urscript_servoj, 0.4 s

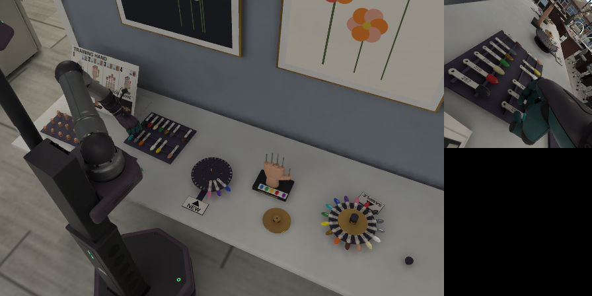R joints -61 77 -17 75 -8 57 144, 418 277 26, 0 0 -100, 7 -100 0, 5, tips 17 32 106, 18 62 108, 6 44 74, -10 40 66, -21 39 60. Torso joints 813. Base. Camera -384 -880 1501, 50 39 -78, 57 -82 -4
servoj([-1.0579, 1.3375, -0.3040, 1.3165, -0.1378, 1.0010, 2.5097])
rq_move(241)
set_thumb([0.017, 0.032, 0.106])
set_index([0.018, 0.062, 0.108])
set_middle([0.006, 0.044, 0.074])
set_ring([-0.010, 0.040, 0.066])
set_little([-0.021, 0.039, 0.060])
set_torso([0.813])
set_base([0.000, 0.000, 0.0000])

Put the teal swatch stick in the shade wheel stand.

servoj([-1.0573, 1.3706, -0.3013, 1.2954, -0.1338, 0.9910, 2.5168])
rq_move(240)
set_index([0.018, 0.061, 0.108])
